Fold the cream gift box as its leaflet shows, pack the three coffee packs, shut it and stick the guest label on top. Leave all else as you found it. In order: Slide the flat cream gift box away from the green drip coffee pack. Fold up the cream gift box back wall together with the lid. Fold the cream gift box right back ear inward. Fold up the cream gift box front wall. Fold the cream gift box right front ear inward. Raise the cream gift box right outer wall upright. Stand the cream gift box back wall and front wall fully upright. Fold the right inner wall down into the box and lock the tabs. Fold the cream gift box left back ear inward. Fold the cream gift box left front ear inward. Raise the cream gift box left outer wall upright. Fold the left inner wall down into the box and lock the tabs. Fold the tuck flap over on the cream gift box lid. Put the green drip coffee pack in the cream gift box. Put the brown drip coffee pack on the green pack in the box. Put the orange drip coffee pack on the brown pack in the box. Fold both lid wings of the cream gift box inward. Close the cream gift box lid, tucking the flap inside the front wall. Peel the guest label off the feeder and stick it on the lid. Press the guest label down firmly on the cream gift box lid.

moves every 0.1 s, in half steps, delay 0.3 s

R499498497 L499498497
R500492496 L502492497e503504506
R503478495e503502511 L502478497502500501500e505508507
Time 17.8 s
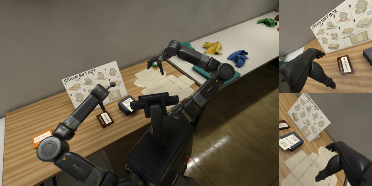C545 R520658461500600500422500562096t515488623i521606624m504606625r487607622l472604602e608633415 L428676399500600500578500438096t515512623i521394624m504394625r487393622l472396602e406643317

R503460495502500501500e505494516 L503460495e509504508
R502448497e501482519 L502448497e514494508
R502438497e496472519 L502438497e517486510
R499446497e496472516 L499446497e517482507
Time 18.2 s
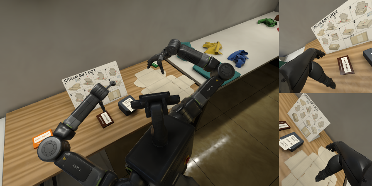C545 R521654460500600500422500562096t515488623i521606624m504606625r487607622l472604602e608632417 L428672399500600500578501438096t515512623i521394624m504394625r487393622l472396602e407644318

R498454496e498472512 L499456497e516482504
R498458499e499470511 L498460499e514480503
R498454499e499468511 L498456499e516478504
R498456499e498468508 L499458497e516480504
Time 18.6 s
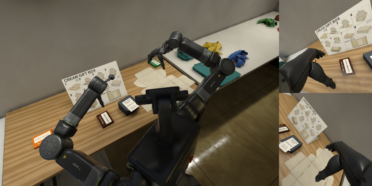C545 R521643460500600500422500562096t515488623i521606624m504606625r487607622l472604602e607626420 L428661399500600500578501438096t515512623i521394624m504394625r487393622l472396602e410640319

R497458498e498468508 L499462497e515484506
R497464498e498470508 L498466499e516490509
R497472498e500478509 L497474498e517498507
R498486499498500499500e498494508 L498488499498500499500e516512512
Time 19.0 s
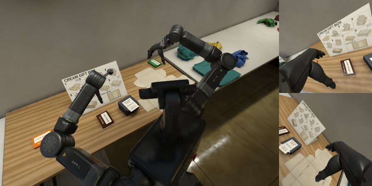C545 R521635460500600500422499562096t515488623i521606624m504606625r487607622l472604602e607621421 L428653399500600500578501438096t515512623i521394624m504394625r487393622l472396602e412637319

R498496499
hold
L498496496
hold
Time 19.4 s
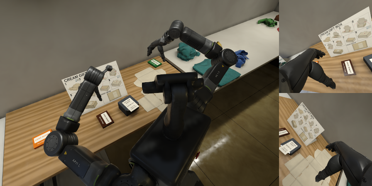C545 R521631460500600500422500562096t515488623i521606624m504606625r487607622l472604602e607616423 L428649399500600500578500438096t515512623i521394624m504394625r487393622l472396602e415637320

hold
B499498499
B498493497
B496486493
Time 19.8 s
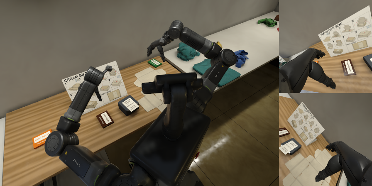C545 R521631461500600500422500562096t515488623i521606624m504606625r487607622l472604602e606616423 L428649399500600500578500438096t515512623i521394624m504394625r487393622l472396602e415638321

B493479489
B490472485
B488465482
R504498498 B487459479
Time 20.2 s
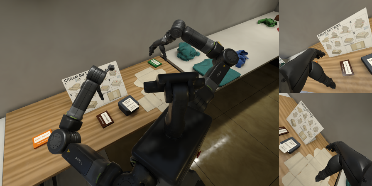C545 R525631463500600500423500563096t515488623i521606624m504606625r487607622l472604602e610616424 L432650402500600500577499437096t515512623i521394624m504394625r487393622l472396602e418638324

B485454477
L500498500 B483450474
B482447472
B481444471
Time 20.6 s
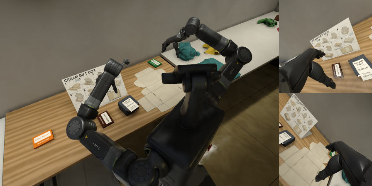C545 R552631473500600500427500568096t515488623i521606624m504606625r487607622l472604602e635616429 L455649419500600500573500432096t515512623i521394624m504394625r487393622l472396602e436638342

B480442470
B480442470
B480442470
B481443471
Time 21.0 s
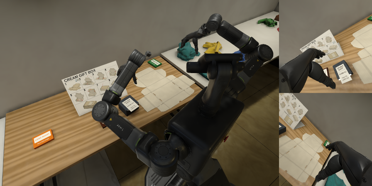C545 R582631482500600500432500574096t515488623i521606624m504606625r487607622l472604602e657616431 L481649436500600500568500426096t515512623i521394624m504394625r487393622l472396602e454638358

B482445471
B483449473
B484453475
B485458478
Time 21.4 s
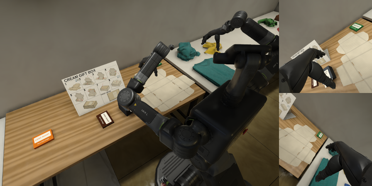C545 R624631490500600500440500580096t515488623i521606624m504606625r487607622l472604602e697616432 L519649454500600500560500420096t515512623i521394624m504394625r487393622l472396602e487638382

B488463481
B490469484
B492476488
B494483491
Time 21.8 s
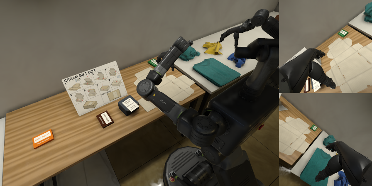C545 R653631493500600500446500584096t515488623i521606624m504606625r487607622l472604602e722616430 L545649465500600500554500416096t515512623i521394624m504394625r487393622l472396602e508638394

B497490495
hold
hold
hold
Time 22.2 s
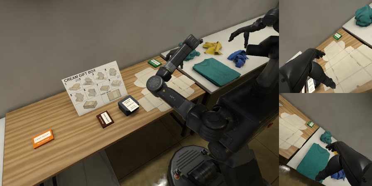C545 R664631494500600500448500585096t515488623i521606624m504606625r487607622l472604602e731616429 L556649469500600500552500415096t515512623i521394624m504394625r487393622l472396602e516638399

hold
hold
hold
hold
